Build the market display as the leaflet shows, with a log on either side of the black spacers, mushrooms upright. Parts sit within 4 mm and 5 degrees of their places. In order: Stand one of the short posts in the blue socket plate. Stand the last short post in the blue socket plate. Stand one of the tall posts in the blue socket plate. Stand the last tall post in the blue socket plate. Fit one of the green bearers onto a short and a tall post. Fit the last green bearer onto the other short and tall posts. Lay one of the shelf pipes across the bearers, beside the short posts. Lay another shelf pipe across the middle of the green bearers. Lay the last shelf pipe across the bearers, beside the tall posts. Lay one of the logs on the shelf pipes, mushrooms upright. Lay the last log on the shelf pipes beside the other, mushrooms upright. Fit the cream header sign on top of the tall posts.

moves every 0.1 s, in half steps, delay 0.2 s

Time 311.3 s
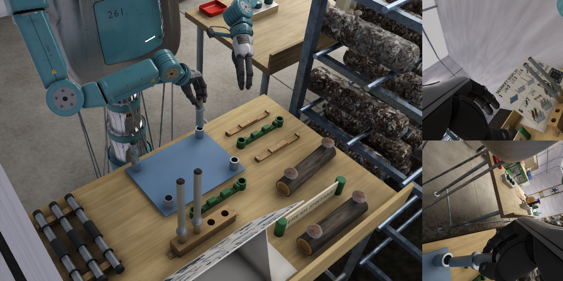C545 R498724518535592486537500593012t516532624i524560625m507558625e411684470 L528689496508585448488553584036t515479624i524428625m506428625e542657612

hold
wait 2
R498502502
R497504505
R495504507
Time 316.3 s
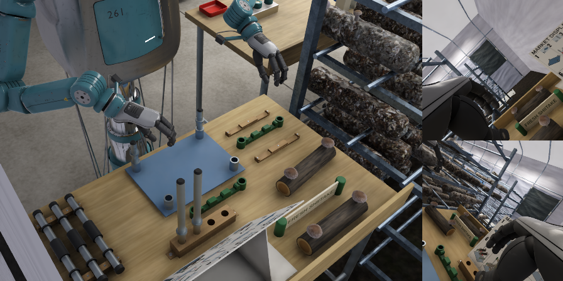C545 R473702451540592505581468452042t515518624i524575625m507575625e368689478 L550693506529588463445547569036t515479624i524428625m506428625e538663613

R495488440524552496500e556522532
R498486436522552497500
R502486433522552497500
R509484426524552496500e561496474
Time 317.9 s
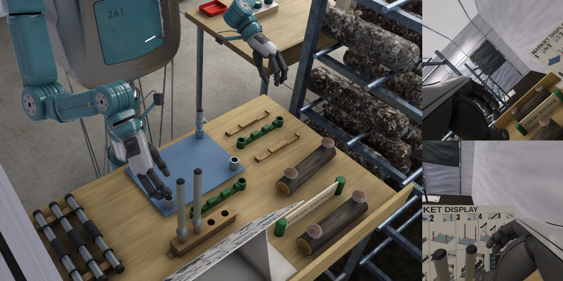C545 R480696411550587501502500400042t515518624i524575625m507575625e398687469 L550693506529588463445547569036t515479624i524428625m506428625e538662613

R531554501e499496492
R524542500e504498497
R518530501
hold
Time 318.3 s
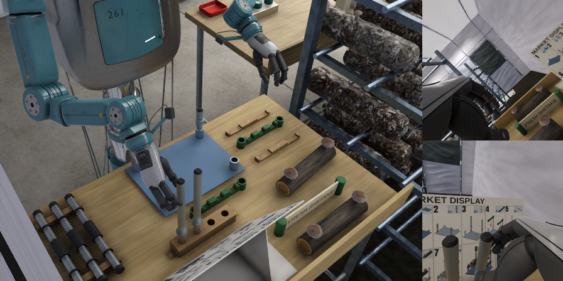C545 R486708411550587501502500400042t515518624i524575625m507575625e400687470 L550692506529588463445547569036t515479624i524428625m506428625e538662613

R502504502
hold
hold
Rt500503501i500497500m499497500
Rt500508501i500491500m499491500
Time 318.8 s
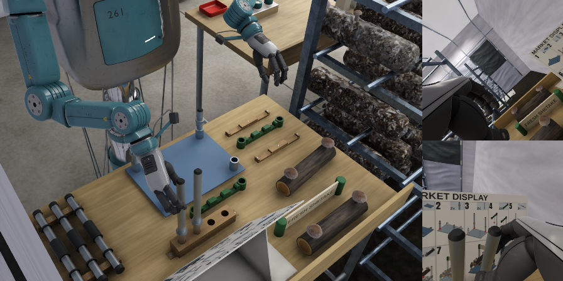C545 R488710412550587501502500400042t515518624i524575625m507575625e400687470 L550692506529588463445547569036t515479624i524428625m506428625e538663613

Rt500512500i500488500m500488500
Rt500513500i500487500m500487500
Rt500502499i499498499m500499499
Rt500508498i499496499m500496498
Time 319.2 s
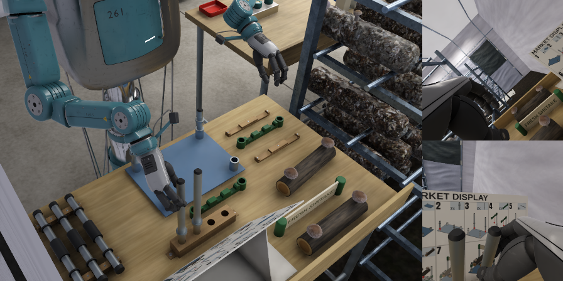C545 R488710412550587501502500400023t515527625i524565626m506565626e400687470 L550693506529588463445547569036t515479624i524428625m506428625e538663613

Rt501515495i499493498m500493497
Rt502520493i499490497m499490496
R500498500
R500484498i498491497m499491496
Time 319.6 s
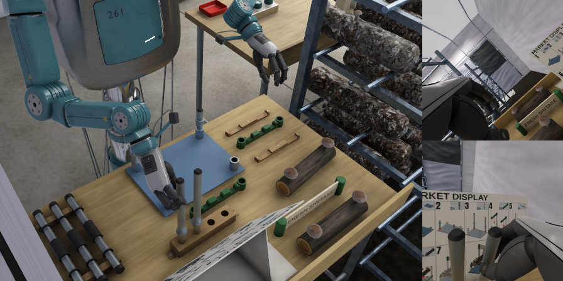C545 R488710412550587501502500400013t515533624i524561625m507562625e400687470 L550693506529588463445547569036t515479624i524428625m506428625e538663613

R500464498t502517494
R500442500
R500426502
R499416504498496502500
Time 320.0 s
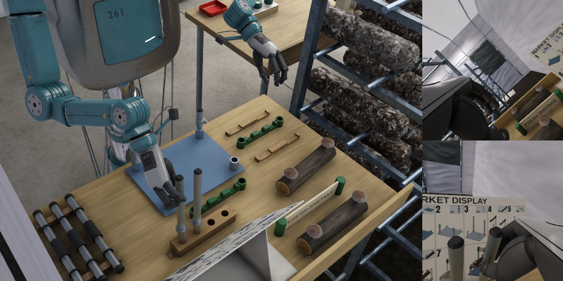C545 R487706411550587501502500400012t515534623i524560625m506561624e401687470 L550693506529588463445547569036t515479624i524428625m506428625e538663613

R496412511497494507500
R499414533496492513500
R509422557494490515500e525470468
R528446577494492513500e524470472
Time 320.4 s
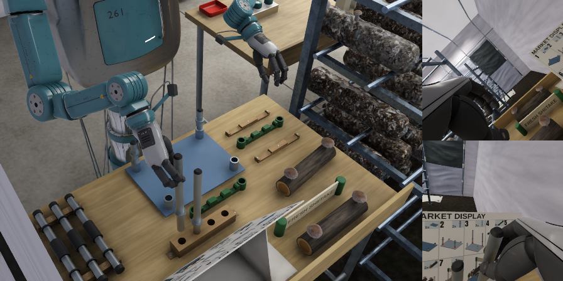C545 R487686415546589501506498400012t515534623i523561625m506561624e406682464 L550693506529588463445547569036t515479624i524428625m506428625e538663613

R544472586497494509500e527472478
R553490593500494502500e529474481
R555500593500494500500e529472481
R555508591502496500500e536472486
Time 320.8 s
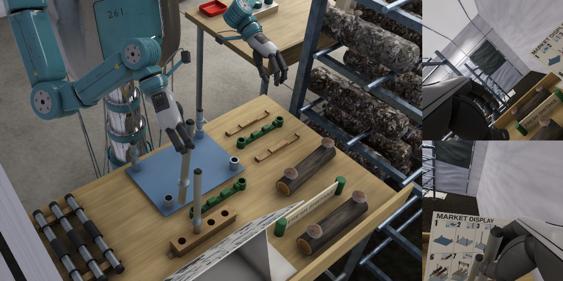C545 R493679430540592500511496401012t515534623i523561625m506561624e410678460 L550693506529588463445547569036t515479624i524428625m506428625e538662613

R556512588504496499500e546484507
R556516588504494499500e549498531
R554516589504494497500e549506543
R552520589503496495500e546510547
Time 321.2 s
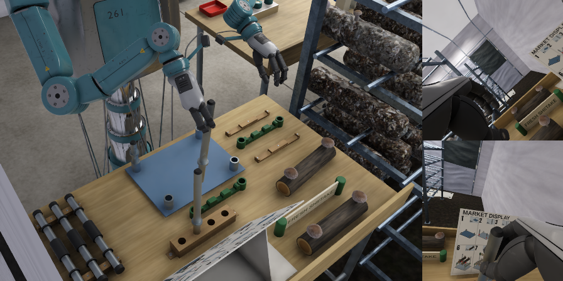C545 R507681451540591503514497401012t515534623i523561625m506561624e420673460 L550692506529588463445547569036t515479624i524428625m506428625e538663613

R552524589503498493500e542508548
R552526589505500491500e540494534
R550530585505502491500e539482518
R542534574505502491500e534478509
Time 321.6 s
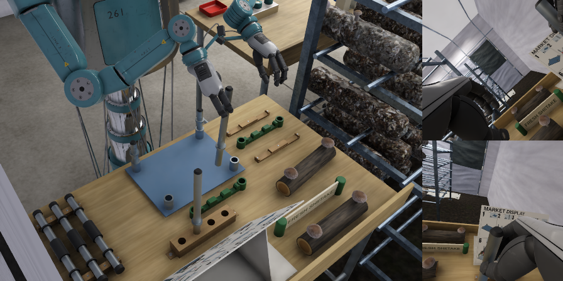C545 R517686468543590506516498401012t515534623i523561625m506561624e427674468 L550692506529588463445547569036t515479624i524428625m506428625e538663613

R534536560503502491500e528480508
R520532535e516484500
R509528517502500498500e507488493
R501516504e501494492
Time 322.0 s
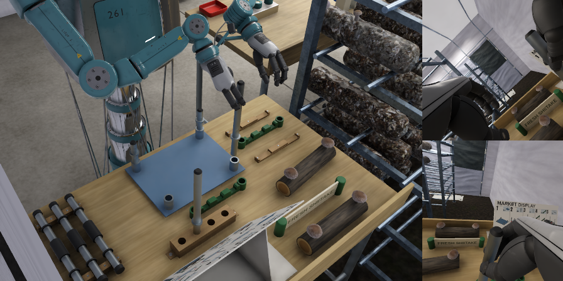C545 R525693483549587507514499401012t515534623i523561625m506561624e435670471 L550692506529588463445547569036t515479624i524428625m506428625e538663613

Re499498494
R500500498
hold
R500498500i499490497
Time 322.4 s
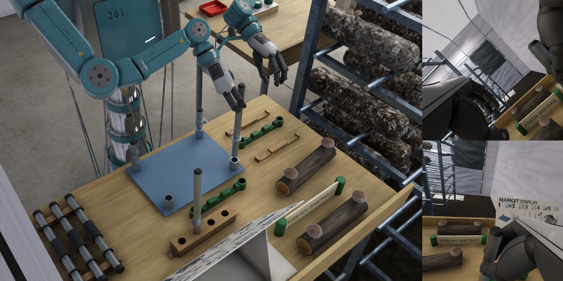C545 R526696484549587507514500401012t515534623i523561625m506561624e436669470 L550693506529588463445547569036t515479624i524428625m506428625e538663613

hold
Rt503517495
hold
Ri498491497
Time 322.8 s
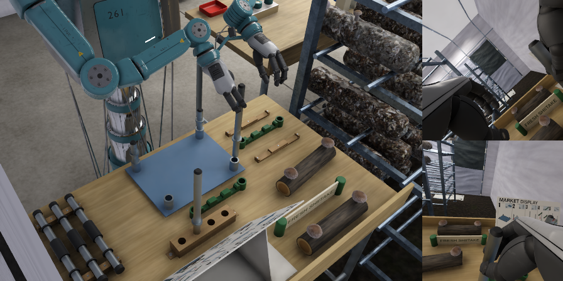C545 R526696484549587507514500401012t515534623i524560625m506561624e436669470 L550693506529588463445547569036t515479624i524428625m506428625e538663613

hold
hold
hold
hold
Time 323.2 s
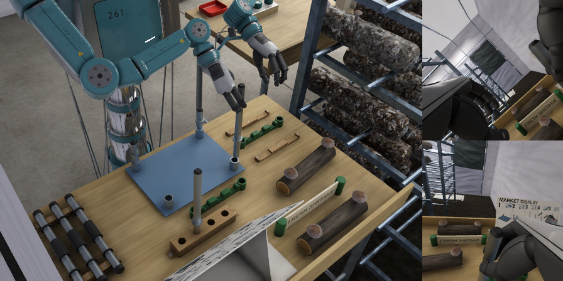C545 R526696484549587507514500401012t516534624i524560625m505561624e436669470 L550693506529588463445547569036t515479624i524428625m506428625e538663613

hold
R498502498
R495504497e496492488
R495504495e498488484
R495504495e498488484
R495508497e498490488
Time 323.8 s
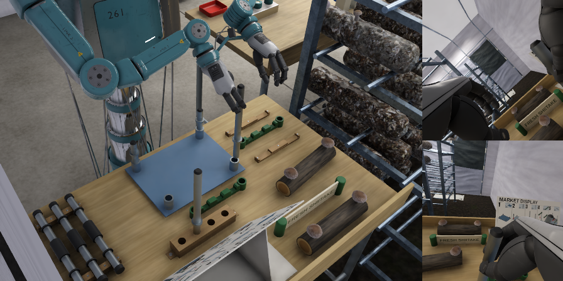C545 R525697483549587507514500401012t516534624i524560625m505561624e435668469 L550692506529588463445547569036t515479624i524428625m506428625e538663613

R498508498e500490490
R500510500e503492493
R500512500e503492493
R500512500e503492493
